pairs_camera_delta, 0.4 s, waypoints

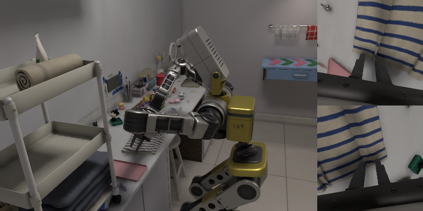R -78 123 1550, -40 80 44, -88 -47 4, 24. L -118 202 1379, -40 80 45, 88 47 -4, 24. Base. Camera 1492, -6 -93 -37

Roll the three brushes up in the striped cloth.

R: position x=+96 y=-19 z=-25 rotation rx=-6.7 ry=+10.3 rz=-24.7 | L: position x=+88 y=-24 z=-25 rotation rx=-6.9 ry=+10.3 rz=-24.7 | base forward=+0 left=+0 turn_left=+0.0
